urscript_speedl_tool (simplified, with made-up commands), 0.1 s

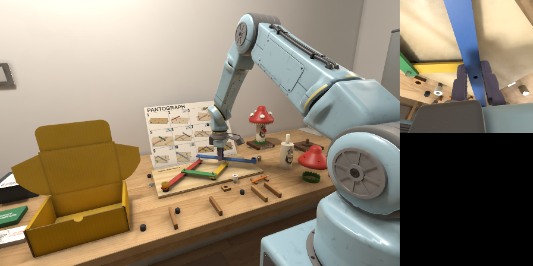R 70 344 771, 0 100 0, 35 0 94, 21. Base. Camera 403, -1 29 96, 100 5 0

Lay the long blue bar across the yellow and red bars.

speedl(in_tool([0.003, -0.001, 0.022, 0.00, 0.00, 0.00]), a=5)
rq_move(255)
set_base([0.000, 0.000, 0.00])
